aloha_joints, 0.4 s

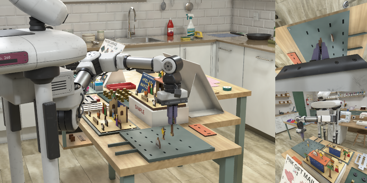R joints -47 108 79 114 69 92 35, 655 -100 972, 0 0 -100, -97 25 0, 6. Torso joints 571. Base. Camera -355 -1253 1483, 57 78 -25, 81 -59 -1
[-0.823, 1.890, 1.381, 1.996, 1.206, 1.602, 0.611, 0.05, 0.571, 0.000, 0.000, 0.000]

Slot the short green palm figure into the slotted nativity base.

[-1.060, 1.843, 1.341, 2.009, 1.226, 1.656, 0.824, 0.00, 0.571, 0.000, 0.000, 0.000]
